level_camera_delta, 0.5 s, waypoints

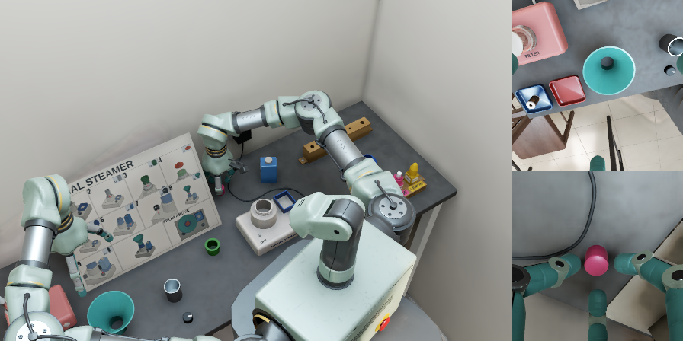R -136 1329 1051, -1 100 1, -85 -1 -53, 36, tips 0 -26 146, 23 13 146, -22 13 147. L -421 1094 648, 0 100 0, 70 0 72, 142, tips 0 82 147, 71 -41 147, -71 -41 147. Base. Camera 1378, -1 77 64, 100 2 0

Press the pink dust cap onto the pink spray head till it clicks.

R501511501500500499500t500500500i500500500m501500500 L500500500500500500500 B500500500
